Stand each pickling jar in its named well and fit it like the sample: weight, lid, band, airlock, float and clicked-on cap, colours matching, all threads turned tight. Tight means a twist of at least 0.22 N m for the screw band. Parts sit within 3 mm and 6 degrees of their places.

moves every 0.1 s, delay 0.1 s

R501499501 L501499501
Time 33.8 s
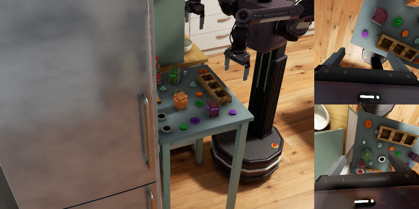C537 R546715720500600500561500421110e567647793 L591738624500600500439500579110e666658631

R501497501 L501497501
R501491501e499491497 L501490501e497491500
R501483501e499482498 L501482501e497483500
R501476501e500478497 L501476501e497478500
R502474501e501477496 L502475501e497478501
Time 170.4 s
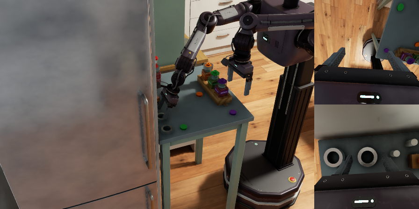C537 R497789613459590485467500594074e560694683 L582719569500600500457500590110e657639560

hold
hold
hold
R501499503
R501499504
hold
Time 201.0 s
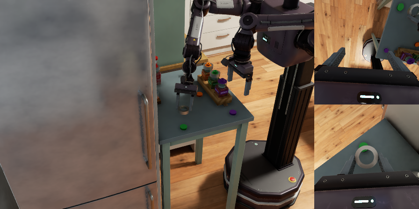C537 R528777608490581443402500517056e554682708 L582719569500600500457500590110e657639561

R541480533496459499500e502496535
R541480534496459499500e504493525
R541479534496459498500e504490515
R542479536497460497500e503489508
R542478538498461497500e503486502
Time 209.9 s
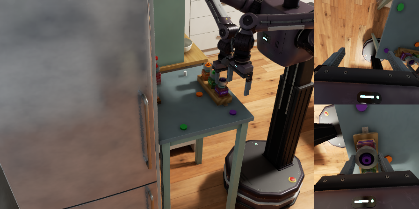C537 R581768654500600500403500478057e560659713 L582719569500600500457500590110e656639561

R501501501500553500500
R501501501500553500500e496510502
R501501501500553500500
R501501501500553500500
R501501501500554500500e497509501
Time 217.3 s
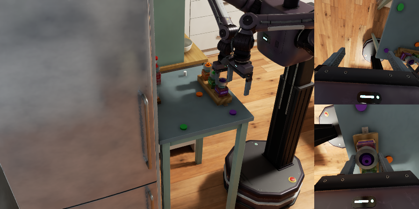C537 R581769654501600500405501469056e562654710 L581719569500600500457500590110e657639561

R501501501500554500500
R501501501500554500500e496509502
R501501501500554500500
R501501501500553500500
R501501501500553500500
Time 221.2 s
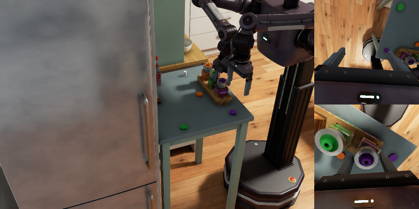C537 R581770654500600500582500442068e555672716 L582719569500600500457500590110e657639561

R501499501500478500500
R500499501500486500500
hold
hold
R501500501
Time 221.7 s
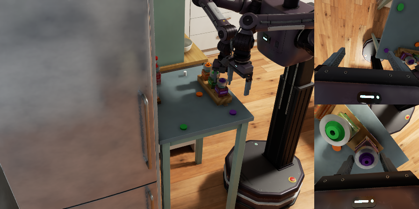C537 R581769654500600500594500466068e556671716 L582719569500600500457500590110e657639561

R501500501500501501460
R501500501500500501460
R501499501500500500460
hold
R501499500500500500490
R501499500500500500490
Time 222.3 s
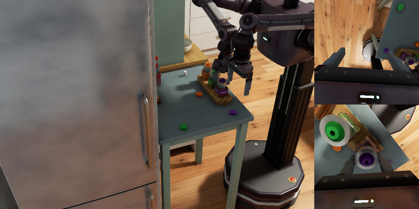C537 R581770654500600500594500465057e556671716 L581719569500600500457500590110e657639561

R501499501500502500490
R501499501499509500500e501499500
R501499500500517500500
R501499501500521500500
R501499501500520500500
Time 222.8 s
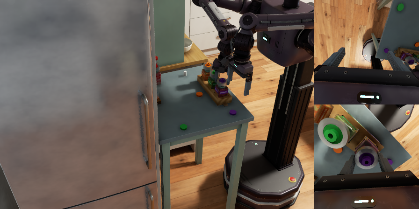C537 R581769654500600500589500455057e556671716 L581719569500600500457500590110e657639561

R502499502500519500500
R502500501500516500500
R502500501500510500500
hold
hold
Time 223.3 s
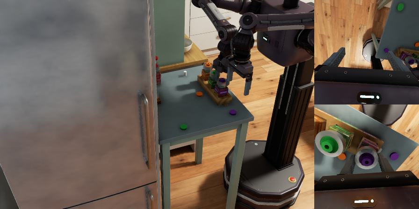C537 R581769654500600500575500434057e555672716 L581719569500600500457500590110e657639561

R501500500500502500511
hold
hold
hold
R501499501
hold
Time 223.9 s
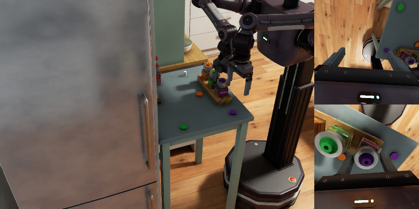C537 R581770654500600500574500433068e555672716 L582719569500600500457500590110e657639561

hold
hold
R501488501
R500477501500499500500e504485505
R498474500500497500500e506478506
R494477500500495499500e508476506
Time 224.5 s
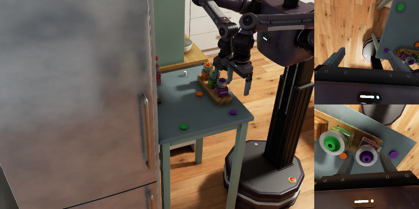C537 R581765654500600500574500433068e556669718 L581719569500600500457500590110e657639561

R482482500501491499500e507482507
R468488500502485499500e504491505
R456498500503477499500e501497499
R448505499504470498500e500497490
R446510500504465498500e500498482
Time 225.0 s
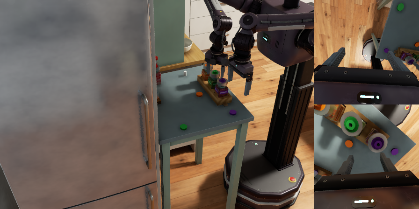C537 R567757653501600503588500453068e559661720 L582719569500600500457500590110e656639561

R447512500505463500500
R448513500505461501500
R448513499505460501500
R447513499505460502500
R447513499504460503500e497515477
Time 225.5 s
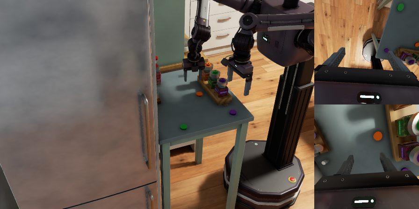C537 R537764653498599513598499520068e559661709 L582719569500600500457500590110e657639561

R446513498504462504500e494524483
R443514498504464504500e493531484
R442515498503468504500e494534483
R443516498502472504500e496537481
R454515498501482503500e499535479
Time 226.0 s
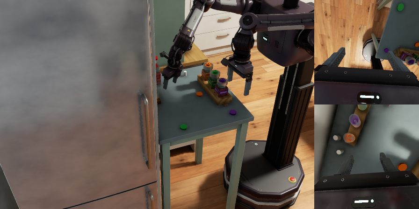C537 R506771652484598514563500578068e557673699 L581719569500600500457500590110e657639561

R468513499500491502500e503529476
R484509499e503520483
R495504500500499501500e501515491
R500501501
R502501502
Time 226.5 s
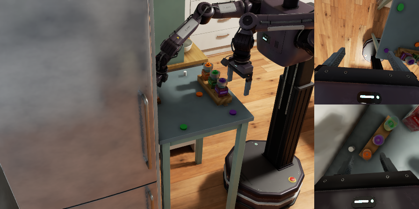C537 R490777651479597511548500588068e557685692 L581719569500600500457500590110e657639561

hold
hold
R502500501
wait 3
R502499502
hold
R502499502
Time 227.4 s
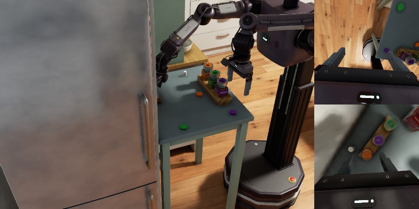C537 R490777651479597512548500588068e557685692 L581719569500600500457500590110e657639561

hold
hold
R503507501500500500476
R503514501
R502518501
R501516501
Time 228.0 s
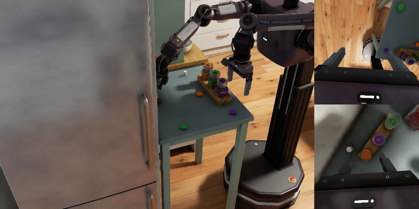C537 R491782651479597512548500588058e557687691 L582719569500600500457500590110e657639561

R502512501
R502506501
hold
R502500502
hold
